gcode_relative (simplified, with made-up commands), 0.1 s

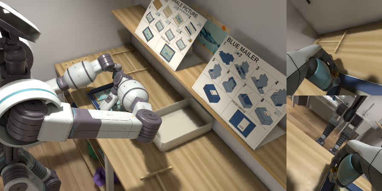R 453 100 53, 0 -1 -100, -99 -12 0, 14, tips 22 41 152, 33 74 153, 9 76 154. L 648 391 53, -1 0 -100, -72 -69 0, 12, tips 24 -42 153, 33 -77 154, 8 -73 153. Base. Camera -25 -972 1342, 40 61 -68, 86 -51 5

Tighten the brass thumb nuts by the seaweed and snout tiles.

T1 G91 G1 X0.0 Y0.0 Z0.0 A-0.2 B0.0 C-12.0 S0.0
T1 M100 (thumb) 0.0 3.1 -2.0
T1 M100 (index) 0.1 -2.0 -1.0
T1 M100 (middle) -0.6 -1.8 -1.8
T2 G91 G1 X-0.4 Y0.6 Z0.1 A-0.1 B0.3 C-11.4 S0.1
T2 M100 (thumb) -1.2 2.0 1.1
